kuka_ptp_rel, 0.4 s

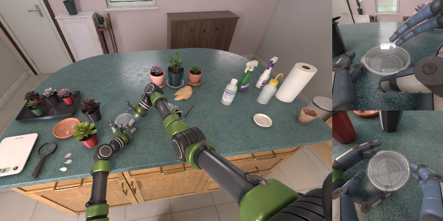R joints -16 51 43 -127 107 -159, 697 124 941, 22 66 -71, 97 -24 8, 101, tips 0 -59 145, 12 56 147, -12 62 147. L joints -1 2 98 60 -47 32, 688 139 920, 97 -2 -24, -5 -99 -11, 92, tips 0 47 146, 12 -77 145, -12 -47 149. Torso joints 593. Camera 114 -11 1600, 68 -10 -72, -15 -99 0

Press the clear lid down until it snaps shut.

R: PTP_REL {A1 -0.28, A2 0.39, A3 1.78, A4 -0.23, A5 1.43, A6 1.47}
R: GRIP(102.0)
R: SET_index({index_x 0.0, index_y 0.9, index_z -0.9})
R: SET_middle({middle_x 0.0, middle_y -2.9, middle_z 0.1})
L: GRIP(76.6)
